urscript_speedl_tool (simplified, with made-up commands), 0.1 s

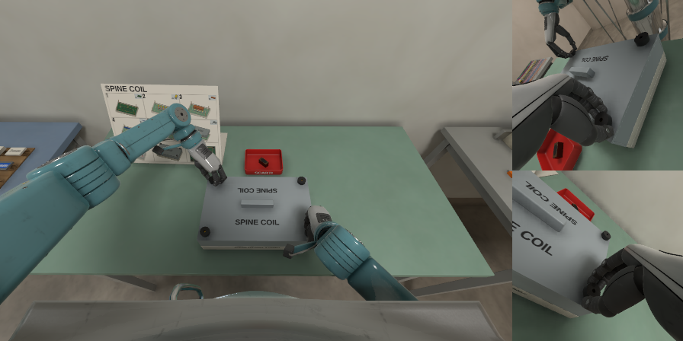R 151 563 207, 0 100 1, 17 -1 99, 21, tips 16 27 124, 24 62 127, 5 64 126. L -144 564 384, 0 100 -1, -85 0 52, 21, tips 16 -28 124, 24 -63 126, 6 -64 126. Base. Head 0 53. Camera 667, 0 80 60, 100 0 0

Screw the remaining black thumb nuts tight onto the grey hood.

right: speedl(in_tool([0.000, 0.000, 0.000, 0.00, 0.00, -1.28]), a=5)
right: rq_move(192)
right: set_thumb([0.002, -0.019, -0.007])
right: set_index([-0.001, 0.010, -0.003])
right: set_middle([-0.003, 0.011, -0.003])
left: speedl(in_tool([0.002, 0.001, 0.003, -0.04, 0.01, -1.25]), a=5)
left: rq_move(193)
left: set_thumb([0.000, 0.000, 0.000])
left: set_index([-0.002, -0.010, 0.001])
left: set_middle([0.000, 0.000, 0.000])
set_base([0.000, 0.000, 0.00])
set_head([0.00, 0.00])
